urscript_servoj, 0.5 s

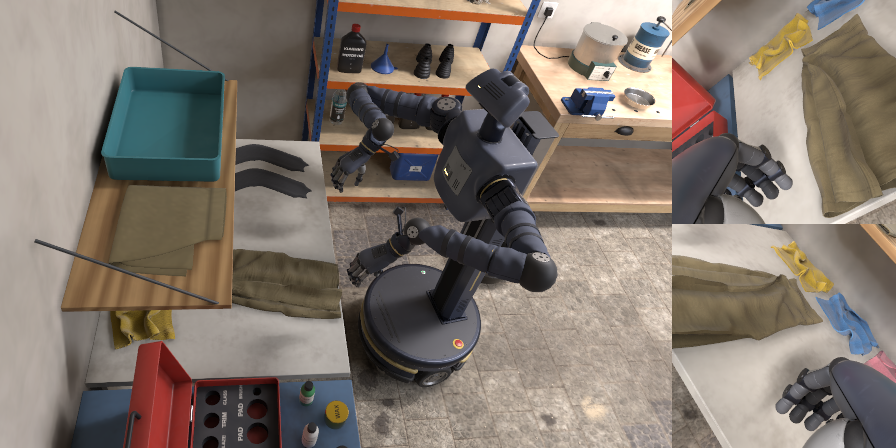R joints 75 46 -68 136 55 -92 68, 434 -109 985, 0 0 -100, 97 26 0, 50, tips 15 14 124, 21 79 125, 4 80 125, -12 80 121, -28 82 109. L joints 133 63 -134 124 70 -54 61, 500 263 994, 0 0 -100, -100 9 0, 50, tips 15 -14 124, 21 -79 126, 4 -80 125, -12 -80 121, -27 -82 109. Torso joints 655. Base. Camera 1001 1087 2204, -28 -62 -73, -95 28 13
servoj([1.3074, 0.7995, -1.1900, 2.3680, 0.9632, -1.6079, 1.1802]) # right
rq_move(122) # right
set_thumb([0.015, 0.014, 0.124]) # right
set_index([0.021, 0.079, 0.125]) # right
set_middle([0.004, 0.080, 0.125]) # right
set_ring([-0.012, 0.080, 0.121]) # right
set_little([-0.028, 0.082, 0.109]) # right
servoj([2.3250, 1.1061, -2.3412, 2.1647, 1.2260, -0.9480, 1.0645]) # left
rq_move(121) # left
set_thumb([0.015, -0.014, 0.124]) # left
set_index([0.021, -0.079, 0.126]) # left
set_middle([0.004, -0.080, 0.125]) # left
set_ring([-0.012, -0.080, 0.121]) # left
set_little([-0.027, -0.082, 0.109]) # left
set_torso([0.655])
set_base([0.000, 0.000, 0.0000])

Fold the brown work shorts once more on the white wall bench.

servoj([1.3059, 0.7638, -1.2033, 2.3083, 0.9468, -1.5853, 1.1486]) # right
rq_move(159) # right
set_thumb([0.015, 0.019, 0.124]) # right
set_index([0.021, 0.071, 0.125]) # right
set_middle([0.004, 0.072, 0.125]) # right
set_ring([-0.012, 0.075, 0.121]) # right
set_little([-0.028, 0.074, 0.109]) # right
servoj([2.2601, 1.0897, -2.2823, 2.1160, 1.2737, -0.9219, 0.9458]) # left
rq_move(51) # left
set_thumb([0.015, 0.000, 0.124]) # left
set_index([0.021, -0.094, 0.126]) # left
set_middle([0.004, -0.094, 0.125]) # left
set_ring([-0.013, -0.094, 0.121]) # left
set_little([-0.027, -0.095, 0.107]) # left
set_base([0.000, 0.000, 0.0001])
